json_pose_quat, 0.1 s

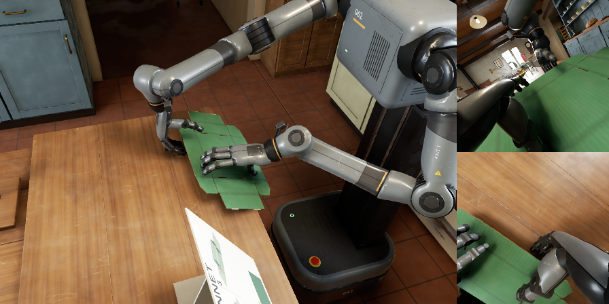R 600 -59 55, -78 6 -63, 63 3 -78, 76, tips 17 0 124, 28 92 125, 6 93 124, -17 92 121. L 513 57 22, 42 -17 -89, -90 6 -44, 96, tips 17 37 106, 32 -129 106, 6 -131 108, -20 -130 104. Base. Camera 733 749 799, -22 -68 -70, -96 27 3
{"right": {"position": [0.600, -0.059, 0.055], "rotation": [0.328, -0.637, -0.638, 0.283], "gripper": 0.076, "thumb": [0.017, 0.000, 0.124], "index": [0.028, 0.092, 0.125], "middle": [0.006, 0.093, 0.124], "ring": [-0.017, 0.092, 0.121]}, "left": {"position": [0.513, 0.057, 0.022], "rotation": [0.102, -0.652, 0.721, -0.211], "gripper": 0.096, "thumb": [0.017, 0.037, 0.106], "index": [0.032, -0.129, 0.106], "middle": [0.006, -0.131, 0.108], "ring": [-0.020, -0.130, 0.104]}, "base": [0.000, 0.000, 0.000]}

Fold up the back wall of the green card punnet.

{"right": {"position": [0.585, -0.060, 0.052], "rotation": [0.340, -0.632, -0.632, 0.293], "gripper": 0.065, "thumb": [0.017, 0.015, 0.124], "index": [0.028, 0.092, 0.126], "middle": [0.006, 0.089, 0.124], "ring": [-0.017, 0.090, 0.121]}, "left": {"middle": [0.006, -0.130, 0.108], "ring": [-0.021, -0.131, 0.104]}}
